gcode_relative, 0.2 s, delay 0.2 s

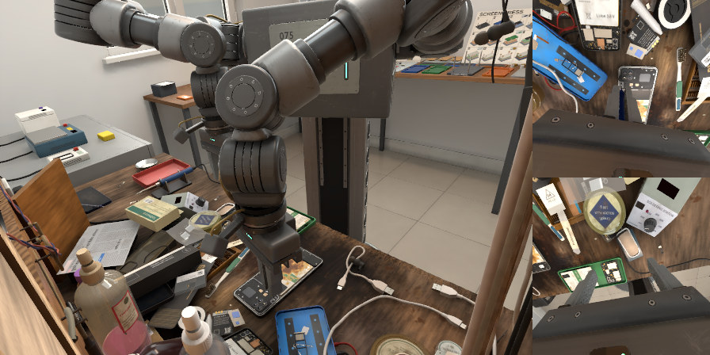R 370 -140 92, 0 0 -100, -41 -91 0, 88. L 590 44 45, 0 0 -100, -58 -82 0, 8. Base. Camera 912 215 425, -80 -39 -47, -38 92 -11

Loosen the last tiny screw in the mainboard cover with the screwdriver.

T2 G91 G1 X0.1 Y0.2 Z0.3 A0.0 B-0.1 C-24.1 S0.2
